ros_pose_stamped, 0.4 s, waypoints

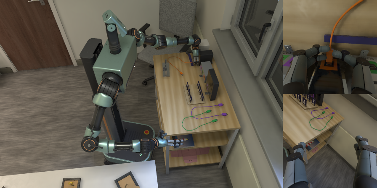R 447 -245 142, 61 62 -49, 79 -47 38, 126, tips 0 -75 146, 12 74 147, -12 74 147. L 502 605 34, 8 -4 -100, -30 95 -6, 7, tips 0 13 130, 12 -8 132, -12 -13 131. Base. Camera 547 -1024 1558, -21 60 -77, 97 25 -8
right_pose: {position: {x: 0.4473, y: -0.2455, z: 0.1421}, orientation: {x: -0.700, y: -0.507, z: -0.496, w: 0.085}}
right_gripper: {position: 0.1261}
right_thumb: {thumb_x: 0.0000, thumb_y: -0.0749, thumb_z: 0.1456}
right_index: {index_x: 0.0115, index_y: 0.0736, index_z: 0.1467}
right_middle: {middle_x: -0.0115, middle_y: 0.0736, middle_z: 0.1467}
left_pose: {position: {x: 0.5016, y: 0.6055, z: 0.0340}, orientation: {x: -0.154, y: 0.987, z: -0.027, w: 0.035}}
left_gripper: {position: 0.0069}
left_thumb: {thumb_x: 0.0000, thumb_y: 0.0134, thumb_z: 0.1301}
left_index: {index_x: 0.0115, index_y: -0.0078, index_z: 0.1315}
left_middle: {middle_x: -0.0115, middle_y: -0.0134, middle_z: 0.1307}
base: {forward: 0.0000, left: 0.0000, turn_left: 0.000}

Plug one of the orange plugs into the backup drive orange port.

right_pose: {position: {x: 0.4460, y: -0.2462, z: 0.1423}, orientation: {x: -0.700, y: -0.507, z: -0.496, w: 0.085}}
left_pose: {position: {x: 0.4852, y: 0.5994, z: 0.0321}, orientation: {x: -0.157, y: 0.987, z: -0.031, w: 0.029}}
left_gripper: {position: 0.0000}
left_thumb: {thumb_x: 0.0000, thumb_y: -0.0111, thumb_z: 0.1103}
left_index: {index_x: 0.0115, index_y: 0.0143, index_z: 0.1161}
left_middle: {middle_x: -0.0115, middle_y: 0.0093, middle_z: 0.1173}
base: {forward: -0.0007, left: -0.0005, turn_left: 0.001}
